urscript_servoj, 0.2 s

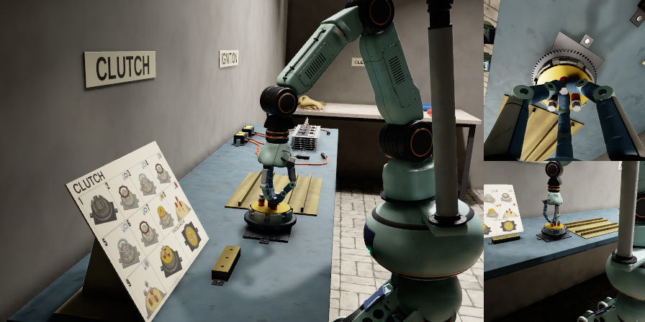R joints -32 10 119 -7 44 41, 328 209 94, 0 0 -100, 100 -7 0, 8, tips 0 -12 146, 10 6 146, -11 6 146. Torso joints 249. Base. Camera 260 1390 476, 13 -96 -24, -99 -14 3
servoj([-0.5564, 0.1798, 2.0683, -0.1234, 0.7661, 0.7129])
rq_move(240)
set_thumb([0.000, -0.012, 0.146])
set_index([0.010, 0.006, 0.146])
set_middle([-0.011, 0.006, 0.146])
set_torso([0.249])
set_base([0.000, 0.000, 0.0000])

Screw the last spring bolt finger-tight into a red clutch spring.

servoj([-0.5555, 0.1798, 2.0682, -0.1214, 0.7661, 1.0276])
rq_move(238)
set_thumb([0.000, 0.007, 0.134])
set_index([-0.014, -0.008, 0.128])
set_middle([0.013, -0.008, 0.128])
set_base([0.000, 0.000, 0.0001])
